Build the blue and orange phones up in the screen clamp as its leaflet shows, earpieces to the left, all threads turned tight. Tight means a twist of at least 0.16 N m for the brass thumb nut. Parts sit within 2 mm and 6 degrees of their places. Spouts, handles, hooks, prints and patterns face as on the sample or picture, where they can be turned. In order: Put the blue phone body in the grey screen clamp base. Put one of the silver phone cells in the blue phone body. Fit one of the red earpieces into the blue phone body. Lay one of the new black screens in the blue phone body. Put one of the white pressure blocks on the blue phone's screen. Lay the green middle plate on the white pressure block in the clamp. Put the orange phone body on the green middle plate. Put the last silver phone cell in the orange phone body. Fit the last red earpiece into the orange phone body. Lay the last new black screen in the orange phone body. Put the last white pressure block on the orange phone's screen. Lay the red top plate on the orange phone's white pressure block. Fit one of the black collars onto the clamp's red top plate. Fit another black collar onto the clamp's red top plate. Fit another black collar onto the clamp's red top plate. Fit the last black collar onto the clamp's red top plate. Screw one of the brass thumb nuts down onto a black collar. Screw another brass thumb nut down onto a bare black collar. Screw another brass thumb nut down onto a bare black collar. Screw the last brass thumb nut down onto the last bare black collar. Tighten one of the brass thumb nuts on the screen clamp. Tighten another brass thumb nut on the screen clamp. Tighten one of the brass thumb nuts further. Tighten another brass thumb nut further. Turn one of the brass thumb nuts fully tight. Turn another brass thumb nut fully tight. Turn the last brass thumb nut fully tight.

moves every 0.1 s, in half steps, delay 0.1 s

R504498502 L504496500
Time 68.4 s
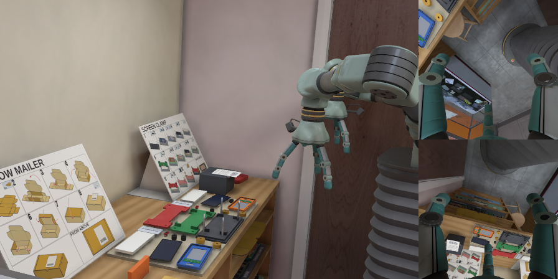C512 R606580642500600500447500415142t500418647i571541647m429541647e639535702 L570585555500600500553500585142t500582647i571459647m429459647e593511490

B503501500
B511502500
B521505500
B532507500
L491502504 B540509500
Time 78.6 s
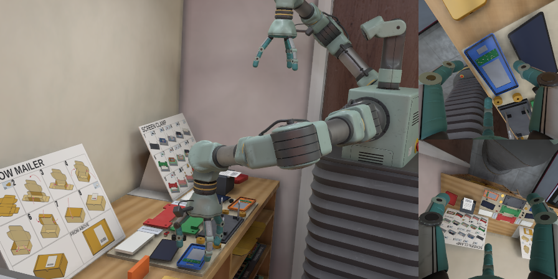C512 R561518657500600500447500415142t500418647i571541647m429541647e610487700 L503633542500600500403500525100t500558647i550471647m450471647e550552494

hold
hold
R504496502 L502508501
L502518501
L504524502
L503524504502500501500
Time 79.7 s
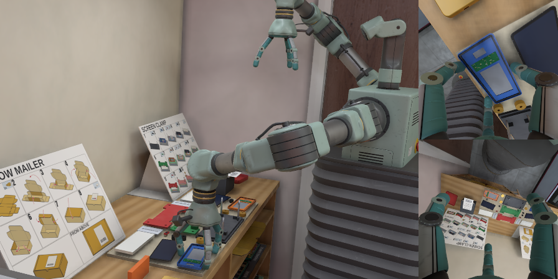C512 R562517658500600500447500415142t500418647i571541647m429541647e610487700 L503639542500600500403500525087t500551647i545474647m455474647e549553495

Lt500501500i498502500m502502500
Lt500499500i497503500m503504500
Lt500494499i493505499m507505499
Lt500494499
Lt500493499i494504499m506504499
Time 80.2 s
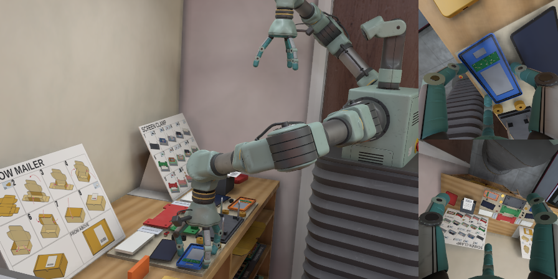C512 R562517658500600500447500415142t500418647i571541647m429541647e610487700 L502639542500600500403500525082t500552647i541475647m459476647e548553495

L502492501t500493500i496504500m504504500
L504484502m503504500
L504466504i498505500
L508450511
L513432533
L522424558500502500500
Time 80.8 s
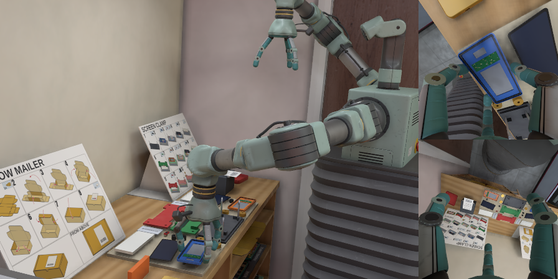C512 R561517658500600500447500415142t500418647i571541647m429541647e610487700 L503635543500600500403500525081t500552647i540476647m460476647e549552495

L530428582500504500500m502505499
L538440595
L540454603500504500500e448506546
L538464606500504500500
L540468607500506500500
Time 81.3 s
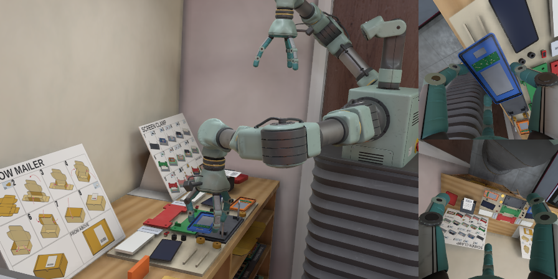C512 R562517658500600500447500415142t500418647i571541647m429541647e610487700 L509620561500600500404500527081t500552647i540476647m460476646e543553499

L540472607500506500500i499505499m501505500
L541476610
L539484609500504500500
L539502600500504500500
L532524583500504500500
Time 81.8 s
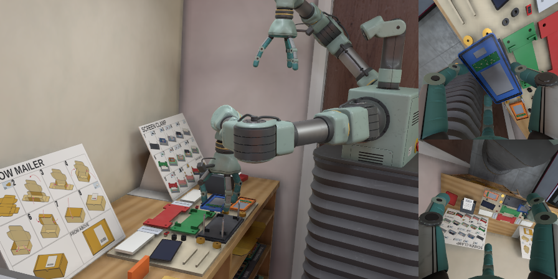C512 R562517658500600500447500415142t500418647i571541647m429541647e610487700 L517615586500600500405500531081t500552647i540476646m460476646e529555516

L524554555
L513572529
L507578508
L502566501
L503544499
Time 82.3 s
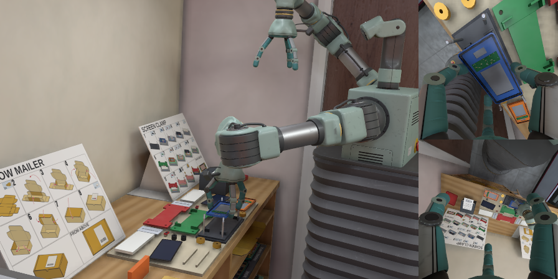C512 R562517658500600500447500415142t500418647i571541647m429541647e610487700 L521627598500600500405500533081t500552647i540476646m460476646e524563528

L504522502
L504506502
hold
hold
hold
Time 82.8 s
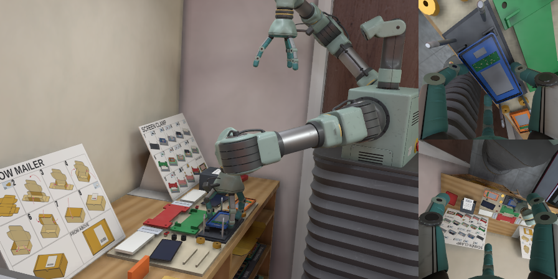C512 R562517658500600500447500415142t500418647i571541647m429541647e610487700 L522634598500600500405500533081t500552647i540476646m460476646e524566528

hold
hold
hold
L504500500
L504502500
L504506500
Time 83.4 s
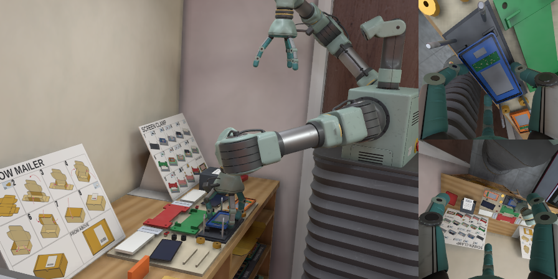C512 R562517658500600500447500415142t500418647i571541647m429541647e610487700 L522634597500600500405500533081t500552647i540476646m460476646e524566528

L503508499
L503510499
L503508499
L504504502
L504502502t500495500i499503500m501504500
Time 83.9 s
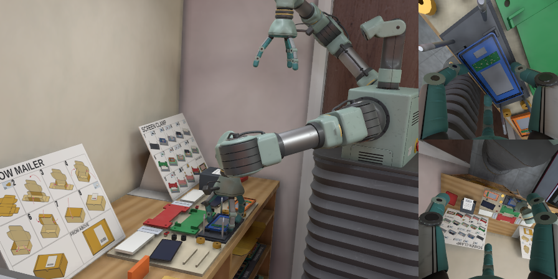C512 R562517658500600500447500415142t500418647i571541647m429541647e610487700 L522636597500600500405500533081t500552647i540476646m460476646e524567528

Lt500498500i500501500m500501500
L503498499t500501500i501500500m499499500
L503492499t500502500i502499500m497499500
L503486499t500503500i503498500m496498500
L504482502t500504500i504498500m495498500
L504482502t500504500i508496500m492496500
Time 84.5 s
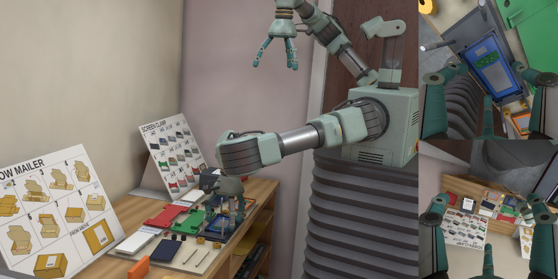C512 R561517658500600500447500415142t500418647i571541647m429541647e610487700 L522635597500600500405500532087t500556647i542475646m457475646e524567528

L504486500t500501500
hold
hold
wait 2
Lt500503500i504498501m497498501
Lt500511502i510494502m490494502
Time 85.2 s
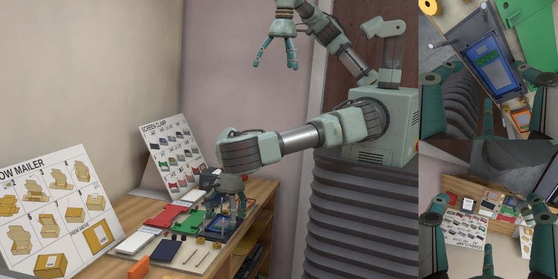C512 R562517658500600500447500415142t500418647i571541647m429541647e610487700 L522634597500600500405500533099t500558647i549471646m450471646e524566528

Lt500517501i517490501m483490501
Lt500520499i517490499m483490499
Lt500514498
Li505497499m495497499
hold
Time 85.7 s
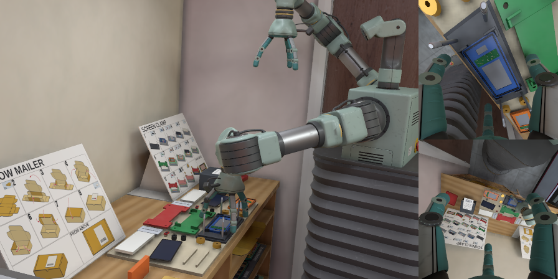C512 R562517658500600500447500415142t500418647i571541647m429541647e610487700 L522634597500600500405500533142t500581647i570460647m430460647e524566528

hold
L502482501e496486504
L502464501501502503500t500494500i496502500m504502500
L502434501i495503500m505503500
L502418501502504505500t500491500i493504500m507504500
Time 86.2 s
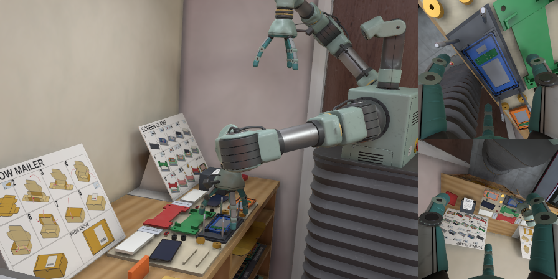C512 R561517658500600500447500415142t500418647i571541647m429541647e610487700 L522630597499600500406499533142t500579647i568460647m432460647e524564528

L486422497502514505500t500489500i490506500m510506500
L465444494502530505500t500490500i490506500m510506500
L435474487503554504500t500493500i490506500m510506500
L410496484503574504500t500495500i490506500m510506500
L391510481504588504500t500495500i490506500m510506500
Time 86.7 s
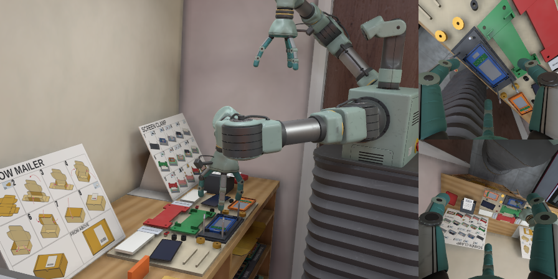C512 R562517658500600500447500415142t500418647i571541647m429541647e610487700 L513618596496600503416495554111t500565647i554469647m446469647e524556525

L383512479504596506500t500494500i490506500m510506500
L383512479506598505500t500493500i490506500m510506500
L383512479506598505500t500492500i496502500m504502500
L386512481507594504500t500491500i496502500m504502500
L391512481505592503500t500491500i496502500m503502500e474492552
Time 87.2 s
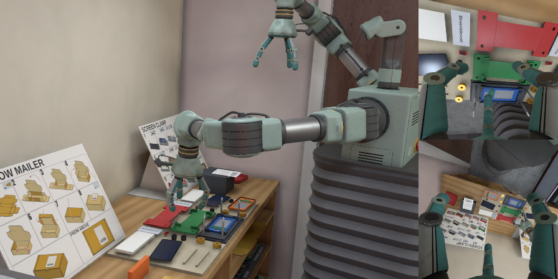C512 R562517658500600500447500415142t500418647i571541647m429541647e610487700 L486621591498599510475490596085t500555647i542476647m458476647e524554525

L401514484504584502500t500491500
L411518485501572503500t500496499i490506498m510506498
L441530488501550503500t500499500i499500500m501501500
L471540495499526502500t500499500
L495536497499510502500
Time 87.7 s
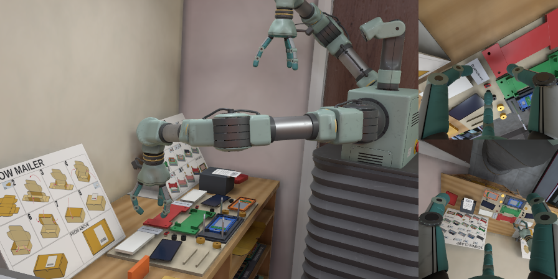C512 R561517658500600500447500415142t500418647i571541647m429541647e610487700 L467626588504599512527487595068t500546646i535480646m465480646e519554537

L503522499i502499500
hold
hold
hold
hold
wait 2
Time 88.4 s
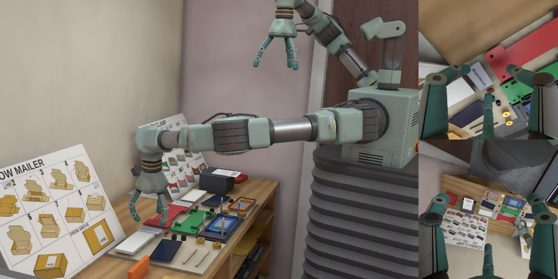C512 R562517658500600500447500415142t500418647i571541647m429541647e610487700 L466631588504599512531488594073t500545647i538478647m462478647e518557538

hold
L504506500
L506516501500502500500
L506522501
L504522502
L504516502
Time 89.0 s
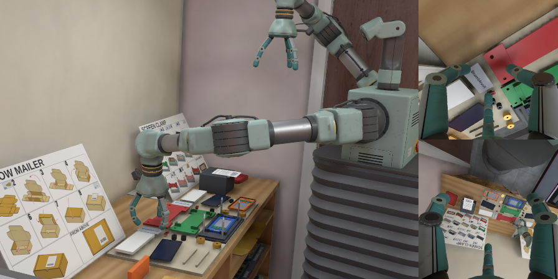C512 R562517658500600500447500415142t500418647i571541647m429541647e610487700 L466635588504599511532488594073t500545647i538478647m462478647e518558539

L504510502t500496496i496502496m504502495
L504502500t500497500i496502500m504502500
L503498499t500494500i493505499m508504498
Lt500495500i493504499m508504499
hold
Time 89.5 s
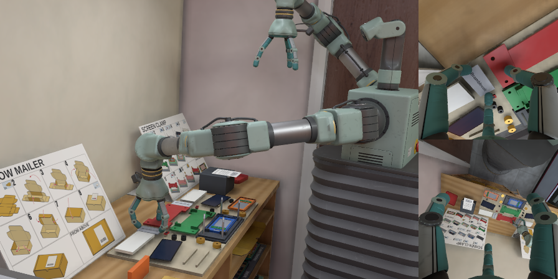C512 R562517658500600500447500415142t500418647i571541647m429541647e610487700 L466637588504599511532488594066t500540646i537480646m464481645e518560539

Lm507502498
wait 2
L504492500
L504488500
L503480499
L503476499
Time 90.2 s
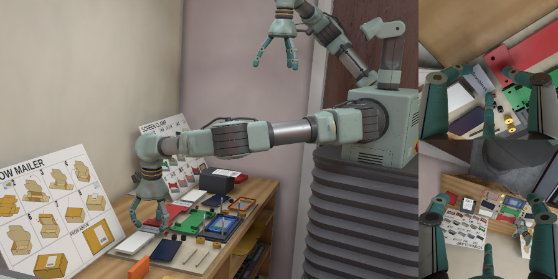C512 R561517658500600500447500415142t500418647i571541647m429541647e610487700 L466637588504599512532488594063t500537645i537482645m464482645e519560539

L503472499
L504472500
L504478502
L504486500
hold
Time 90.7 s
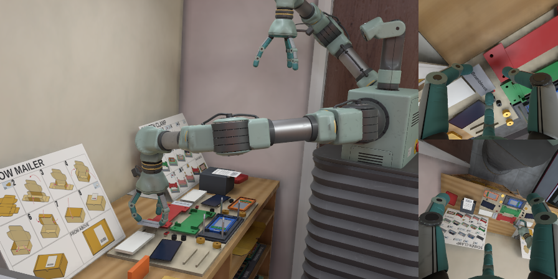C512 R562517658500600500447500415142t500418647i571541647m429541647e610487700 L466632588504599512532488594063t500537645i537482645m464482645e519557538

L503494499
hold
hold
L504496502
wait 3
L514496503500490500500
L528496507500478500500
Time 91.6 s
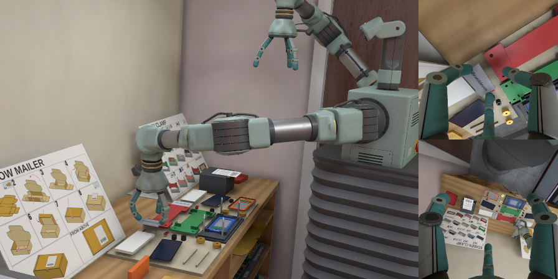C512 R562517658500600500447500415142t500418647i571541647m429541647e610487700 L466631588504599511532488594063t500537645i537482645m464482645e519557538

L553496515502456501500
L575496524502436501500
L591498528502422501500
L599498530500414500500
L603496531500408500500
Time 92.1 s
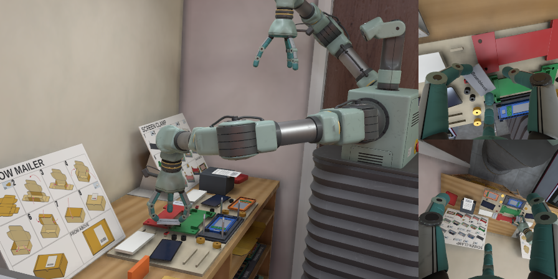C512 R562517658500600500447500415142t500418647i571541647m429541647e610487700 L480631592498599513490487599063t500537645i537482645m464482645e522557530

R504500502 L606498533500406500500
L606496535502404501500
L606498535503406499500
L597498533503410499500
L591500528501418498500
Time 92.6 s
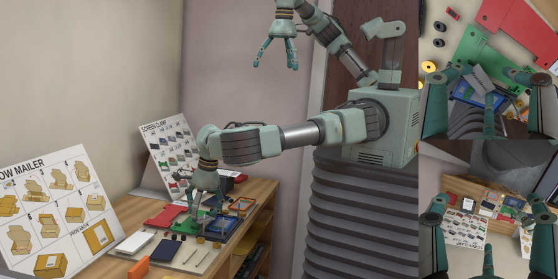C512 R562518658500600500447500415142t500418647i571541647m429541647e610487700 L501631599490599509432486572063t500537645i537482645m464482645e524560526

L570500521500436500500
L548500515500456500500
L527504509500476500500
L513506504
hold
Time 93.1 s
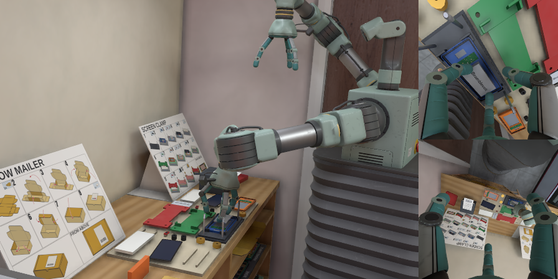C512 R562518658500600500447500415142t500418647i571541647m429541647e610487700 L515632603487599504407486533063t500537645i537482645m464482645e522565531

hold
hold
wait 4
L503500499
L503502499
L503506499502500501500
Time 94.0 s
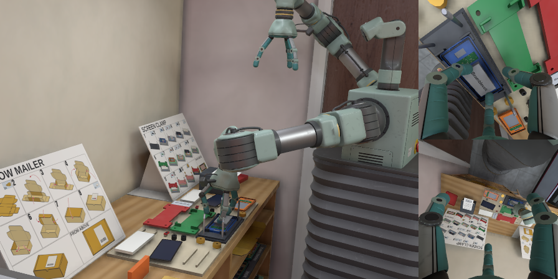C512 R562518658500600500447500415142t500418647i571541647m429541647e610487700 L515633603487599504407486533063t500537645i537482645m464482645e522565531

L503506499
L503506499
L504504500
L504504502
L504502502
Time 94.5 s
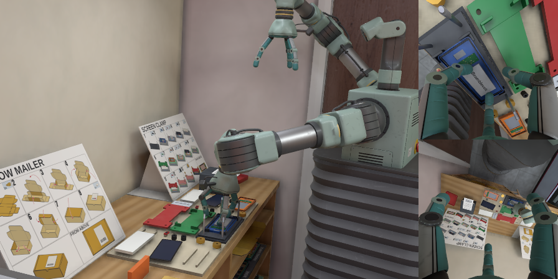C512 R562518658500600500447500415142t500418647i571541647m429541647e610487700 L515635603487599505407486533063t500537645i537482645m464482645e523566531

hold
hold
L499494502t500502500i495500499m505500499
L495492502t500507502i500497501m500497501
L494490504t500510502i504494502m495494502
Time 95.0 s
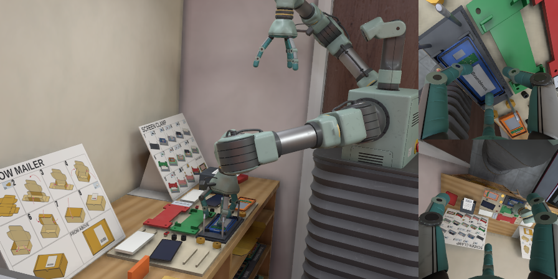C512 R562518658500600500447500415142t500418647i571541647m429541647e610487700 L515635603487599505407486533064t500538645i537481645m464482645e523566531

L496490503t500509502i505495502m494495502
hold
Lt500502500i502499500m498499500
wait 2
L502482501
L502464501t500496500i496502499m504502500
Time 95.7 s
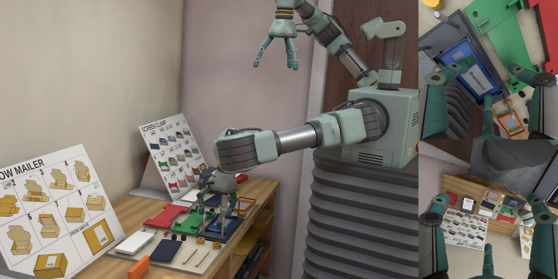C512 R562518658500600500447500415142t500418647i571541647m429541647e610487700 L514634604487599505407486533080t500548647i541476647m458476647e522566531

L502434505499498497500t500495499m504502499
L498418513t500492495i493504494m508504494
L488426537497498496500t500490491i489507487m510506488
L477452564497496496500t500488488i490506488m510506488
L464486589t500489491i491506492m509506492
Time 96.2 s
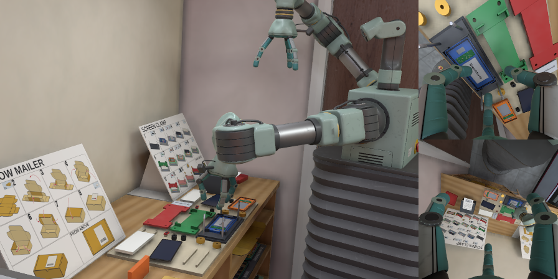C512 R562518658500600500447500415142t500418647i571541647m429541647e610487700 L513623605488599505406487532065t500541644i535480643m465480643e521560533

L457510604499494497500t500493495i491505497m509505497
L454522609499494497500t500496498m507504499
L457528608499494497500t500497499
L462534597498494499500t500495500
L469544580t500504501i497502498m504502498
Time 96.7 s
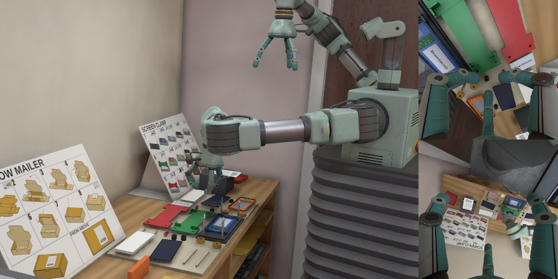C512 R561518658500600500447500415142t500418647i571541647m429541647e610487700 L504622626491600503405491528035t500528633i521488633m479488633e515561557

L481552551t500496497i491505495m510505495
L493552523t500498499i499501499m502501499
L500538504t500493497i496502498m504502498
L503520499502498501500t500498501i505497503m495497503
L503506499t500500501
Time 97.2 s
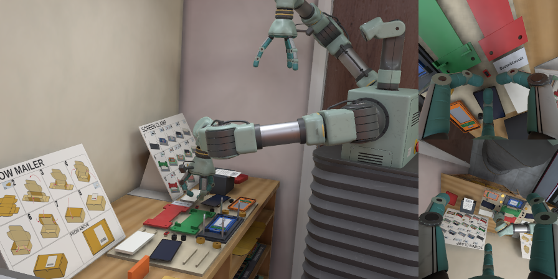C512 R562518658500600500447500415142t500418647i571541647m429541647e610487700 L498634640492600502404492526023t500523631i516491630m485491630e515568569

hold
hold
hold
hold
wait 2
L496504500500494500500
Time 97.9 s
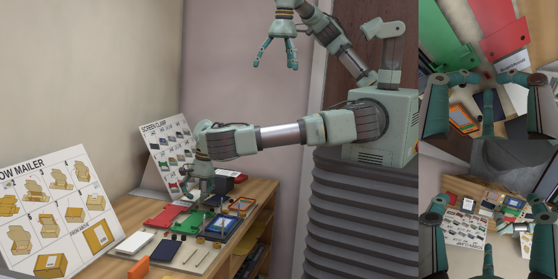C512 R562518658500600500447500415142t500418647i571541647m429541647e610487700 L498635640492600502404491525029t500523632i520489632m481489633e516569569

L490512502500488500500
L487520503500486500500
L492522503500490500500
L496518503
L500512500
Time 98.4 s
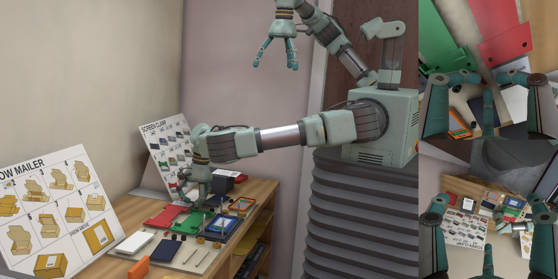C512 R562518658500600500447500415142t500418647i571541647m429541647e610487700 L496639640492600502402492519029t500523632i520489632m481489633e516571570

hold
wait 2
Lt500499500i499500500m501501499
Lt500498500i498501499m503502499
Lt500496500i497502500m503502500
Lt500499499i499501499m501501499
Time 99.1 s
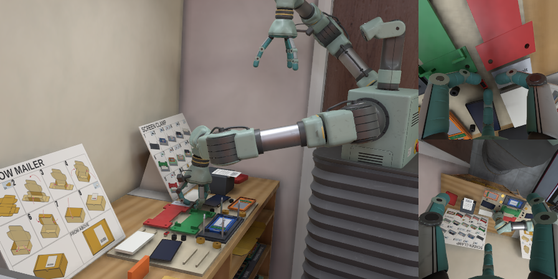C512 R562518658500600500447500415142t500418647i571541647m429541647e610487700 L496641640492600502402492518026t500521632i519489632m482490632e516572571

Lt500499499i498501499m501501499
Lt500501500i500500501m501500500
Lt500499500i498501500m502501500
Li499501500
Li498501499
Lt500499500
Lt500499501i500500501m499500501
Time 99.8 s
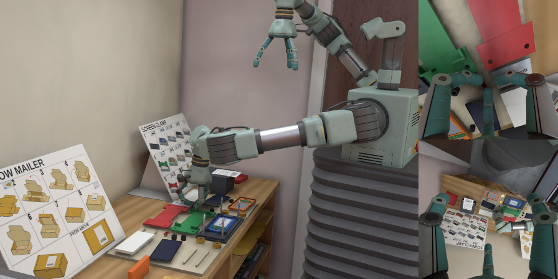C512 R562518658500600500447500415142t500418647i571541647m429541647e610487700 L496641640492600502402492518020t500519632i515491631m485491632e516572571

Lt500499500i499501500m501501500
hold
Lt500499501i500500501m500500501
Lm499499501
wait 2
L504496502
L504492500
L506484501
L508474497
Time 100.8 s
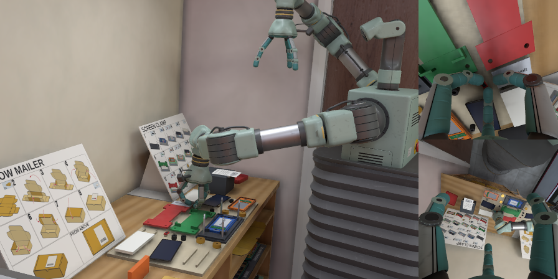C512 R562518658500600500447500415142t500418647i571541647m429541647e610487700 L496640640492600502402492518019t500518633i515491633m485491633e516572571

L513470497
L517472497
L516480499
L512486499
hold
